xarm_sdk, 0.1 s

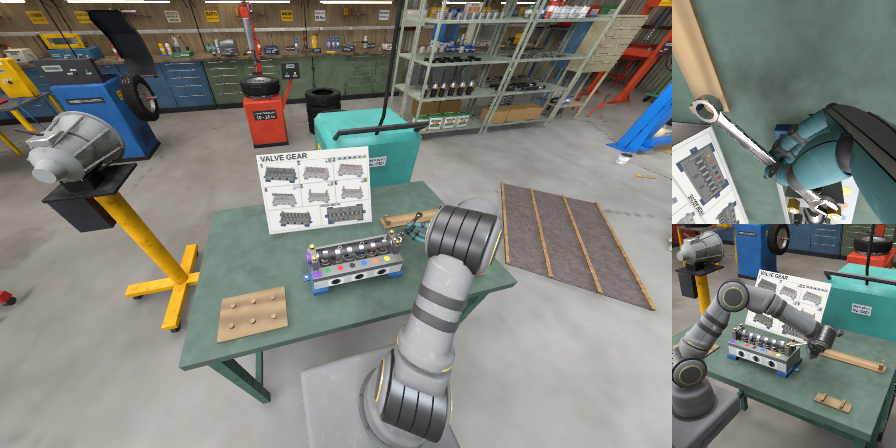R 469 -229 126, 78 62 -12, -16 1 -99, 0, tips 12 32 105, 19 44 105, 5 46 105. Base. Camera 19 138 652, 70 -18 -70, -24 -97 0
arm.set_servo_cartesian([469.2, -229.2, 126.3, -97.0, 6.2, -52.3])
arm.set_gripper_position(0)
arm.move_thumb(12.2, 32.4, 104.8)
arm.move_index(19.5, 43.8, 105.0)
arm.move_middle(5.2, 45.7, 105.2)
base.move(0.0, 0.0, 0.0)

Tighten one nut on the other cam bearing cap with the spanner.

arm.set_servo_cartesian([463.1, -223.6, 127.0, -97.0, 6.2, -52.2])
arm.move_thumb(14.1, 46.7, 99.6)
arm.move_index(17.7, 36.1, 101.8)
arm.move_middle(4.5, 39.7, 102.2)
base.move(0.0, 0.1, 0.0)
